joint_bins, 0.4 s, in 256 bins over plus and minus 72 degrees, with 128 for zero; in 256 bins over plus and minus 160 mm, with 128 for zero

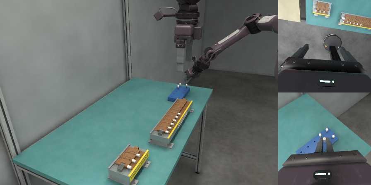R joints 81 65 -120 81 -22 -33 -42, 587 -530 126, 56 -42 -71, -63 -78 -3, 10. L joints -20 140 38 108 -79 46 139, 437 264 481, 0 0 -100, 0 -100 0, 110. Torso joints 888. Base. Camera 293 945 684, 38 -83 -41, -92 -40 -3

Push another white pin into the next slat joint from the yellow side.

124 130 142 146 108 121 187 1 128 128 128 128 128 128 128 255 128 128 128 128
